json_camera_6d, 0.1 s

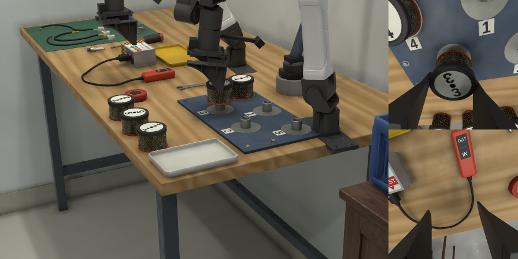R -191 -275 1959, 3 93 37, 34 34 -88, 75. L 69 -121 1685, -10 91 40, 0 40 -92, 69. Camera 626, -3 -92 -39
{"right": {"position": [-0.191, -0.275, 1.959], "rotation": [0.940, -0.147, 0.306, 0.339, 0.337, -0.879], "gripper": 0.075}, "left": {"position": [0.069, -0.121, 1.685], "rotation": [0.995, 0.092, 0.041, 0.000, 0.399, -0.917], "gripper": 0.069}}

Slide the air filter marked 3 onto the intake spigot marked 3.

{"right": {"position": [-0.191, -0.275, 1.959], "rotation": [0.940, -0.147, 0.307, 0.339, 0.337, -0.878], "gripper": 0.075}, "left": {"position": [0.069, -0.117, 1.687], "rotation": [0.995, 0.092, 0.041, 0.001, 0.401, -0.916], "gripper": 0.065}}
